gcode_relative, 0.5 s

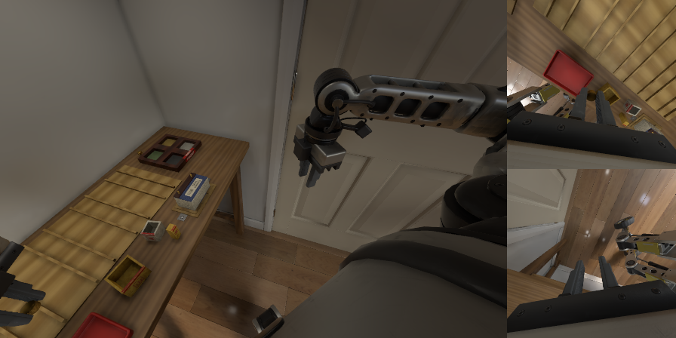R 300 -312 155, 0 0 -100, -98 22 0, 27. L 320 222 156, 0 0 -100, 92 -40 0, 17. Base. Head -31 45. Camera 110 -42 486, 60 -36 -71, -52 -86 0

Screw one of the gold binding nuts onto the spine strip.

T2 G91 G1 X55.1 Y-72.9 Z-12.9 A0.1 B0.1 C8.1 S11.0
M100 (base) 0.3 0.2 0.0
